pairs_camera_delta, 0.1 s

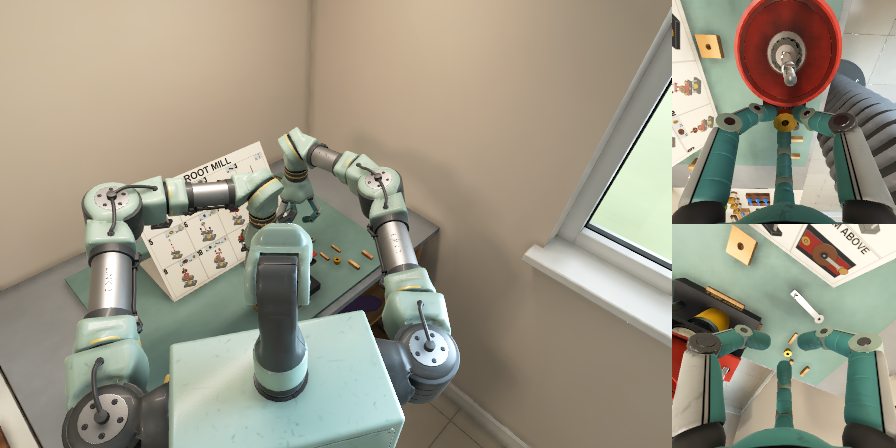R -112 -12 1240, -6 74 67, 69 -45 57, 34, tips 0 -25 133, 21 12 133, -22 13 133. L -171 105 1080, -6 74 66, 98 19 -12, 22, tips 0 19 147, 16 -8 146, -17 -10 146. Base. Camera 986, 6 -74 -67

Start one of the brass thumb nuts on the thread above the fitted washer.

R: position x=+0 y=+0 z=+0 thumb thumb_x=+0 thumb_y=+0 thumb_z=+0 index index_x=+0 index_y=+0 index_z=+0 middle middle_x=-1 middle_y=+0 middle_z=+0 | L: position x=+0 y=+3 z=+3 rotation rx=+0.0 ry=+0.1 rz=+0.0 grip=-15 thumb thumb_x=+0 thumb_y=-10 thumb_z=-4 index index_x=-8 index_y=+6 index_z=-4 middle middle_x=+9 middle_y=+7 middle_z=-5 | base forward=+0 left=+0 turn_left=+0.0
